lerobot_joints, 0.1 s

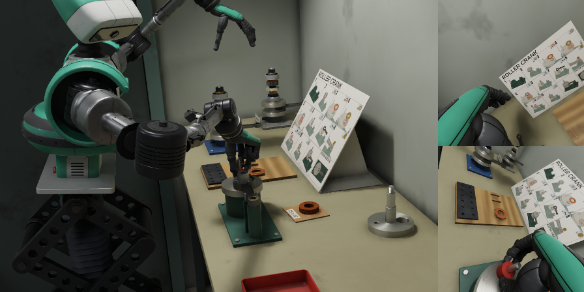R joints 81 66 -83 132 68 -53 20, 401 -97 112, -2 0 -100, 64 77 -1, 20, tips 16 27 125, 24 64 125, 6 62 125, -10 43 56, -22 42 51. L joints 105 71 -60 112 82 -94 38, 479 294 385, 1 -1 -100, -100 1 -1, 96, tips 15 12 123, 21 -106 124, 4 -106 125, -13 -107 122, -28 -104 102. Torso joints 230. Base. Camera 169 -1478 660, 12 94 -32, 98 -16 -8
{"right_j1.pos": 80.7, "right_j2.pos": 65.8, "right_j3.pos": -83.5, "right_j4.pos": 132.3, "right_j5.pos": 67.6, "right_j6.pos": -53.0, "right_j7.pos": 20.5, "right_grip.pos": 21, "right_thumb_x.pos": 15.6, "right_thumb_y.pos": 27.3, "right_thumb_z.pos": 124.8, "right_index_x.pos": 23.9, "right_index_y.pos": 63.8, "right_index_z.pos": 125.2, "right_middle_x.pos": 6.3, "right_middle_y.pos": 61.5, "right_middle_z.pos": 124.5, "right_ring_x.pos": -10.3, "right_ring_y.pos": 42.8, "right_ring_z.pos": 55.8, "right_little_x.pos": -21.9, "right_little_y.pos": 41.8, "right_little_z.pos": 50.7, "left_j1.pos": 104.9, "left_j2.pos": 71.2, "left_j3.pos": -60.1, "left_j4.pos": 111.8, "left_j5.pos": 82.2, "left_j6.pos": -93.8, "left_j7.pos": 37.6, "left_grip.pos": 100, "left_thumb_x.pos": 15.1, "left_thumb_y.pos": 12.0, "left_thumb_z.pos": 123.1, "left_index_x.pos": 21.1, "left_index_y.pos": -105.7, "left_index_z.pos": 124.2, "left_middle_x.pos": 4.0, "left_middle_y.pos": -106.2, "left_middle_z.pos": 125.3, "left_ring_x.pos": -12.5, "left_ring_y.pos": -106.9, "left_ring_z.pos": 121.6, "left_little_x.pos": -28.1, "left_little_y.pos": -104.4, "left_little_z.pos": 102.2, "t1.pos": 229.7, "forward.pos": 0.0, "left.pos": 0.0, "turn_left.pos": 0.0}

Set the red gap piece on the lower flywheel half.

{"right_j1.pos": 80.7, "right_j2.pos": 65.8, "right_j3.pos": -83.5, "right_j4.pos": 132.0, "right_j5.pos": 67.6, "right_j6.pos": -52.9, "right_j7.pos": 20.3, "right_grip.pos": 20, "right_thumb_x.pos": 16.7, "right_thumb_y.pos": 26.7, "right_thumb_z.pos": 124.8, "right_index_x.pos": 23.9, "right_index_y.pos": 63.9, "right_index_z.pos": 125.2, "right_middle_x.pos": 6.3, "right_middle_y.pos": 61.5, "right_middle_z.pos": 124.5, "right_ring_x.pos": -10.5, "right_ring_y.pos": 43.1, "right_ring_z.pos": 55.7, "right_little_x.pos": -21.4, "right_little_y.pos": 41.7, "right_little_z.pos": 50.6, "left_j1.pos": 104.9, "left_j2.pos": 71.1, "left_j3.pos": -60.1, "left_j4.pos": 111.7, "left_j5.pos": 82.1, "left_j6.pos": -93.8, "left_j7.pos": 37.7, "left_grip.pos": 100, "left_thumb_x.pos": 15.1, "left_thumb_y.pos": 12.0, "left_thumb_z.pos": 123.1, "left_index_x.pos": 21.1, "left_index_y.pos": -105.7, "left_index_z.pos": 124.2, "left_middle_x.pos": 4.0, "left_middle_y.pos": -106.2, "left_middle_z.pos": 125.3, "left_ring_x.pos": -12.5, "left_ring_y.pos": -106.9, "left_ring_z.pos": 121.6, "left_little_x.pos": -28.1, "left_little_y.pos": -104.4, "left_little_z.pos": 102.2, "t1.pos": 229.7, "forward.pos": 0.0, "left.pos": 0.1, "turn_left.pos": 0.0}
